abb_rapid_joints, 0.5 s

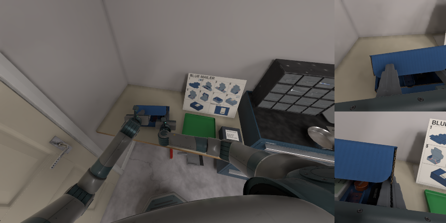R joints 30 20 -71 91 -39 -78 93, 687 -135 93, 92 -26 -30, -27 -96 -1, 2. L joints 20 14 -43 109 -7 -64 36, 673 36 165, 82 -21 -54, -24 -97 0, 0. Torso joints 924. Base. Head -12 50. Camera 130 -16 794, 63 -13 -77, -21 -98 0
T_ROB_R: MoveAbsJ [29.9,20.1,-71.0,90.8,-38.6,-78.2,93.2], vmax, fine, tool0;
T_ROB_R: g_MoveTo 2.0;
T_ROB_L: MoveAbsJ [20.3,14.3,-42.5,108.8,-6.6,-64.5,36.4], vmax, fine, tool0;
T_ROB_L: g_MoveTo 0.0;
Set_torso [923.6];
Set_base [0.0,0.0,0.0];
Set_head [-12.0,50.0];

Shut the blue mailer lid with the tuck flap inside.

T_ROB_R: MoveAbsJ [29.8,20.2,-70.8,91.4,-38.2,-78.3,93.1], vmax, fine, tool0;
T_ROB_R: g_MoveTo 0.0;
T_ROB_L: MoveAbsJ [22.0,13.1,-43.0,100.9,-8.4,-56.6,37.9], vmax, fine, tool0;
Set_base [0.1,0.0,0.0];
